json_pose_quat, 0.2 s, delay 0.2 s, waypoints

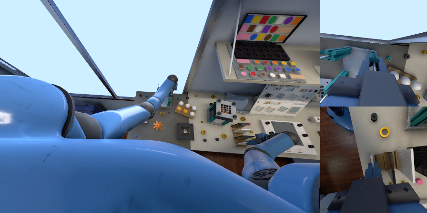R 379 -583 108, -6 29 -96, 98 21 0, 5. L 665 81 133, 29 4 -96, 13 -99 0, 25. Base. Camera 91 17 935, 43 12 -89, 28 -96 0
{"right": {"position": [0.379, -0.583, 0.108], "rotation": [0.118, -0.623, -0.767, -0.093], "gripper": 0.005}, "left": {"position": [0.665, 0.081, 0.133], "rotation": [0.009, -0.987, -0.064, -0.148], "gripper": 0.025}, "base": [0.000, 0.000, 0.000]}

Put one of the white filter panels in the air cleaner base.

{"right": {"position": [0.380, -0.582, 0.108], "gripper": 0.000}, "left": {"position": [0.664, 0.082, 0.133], "rotation": [0.010, -0.986, -0.064, -0.151], "gripper": 0.041}}
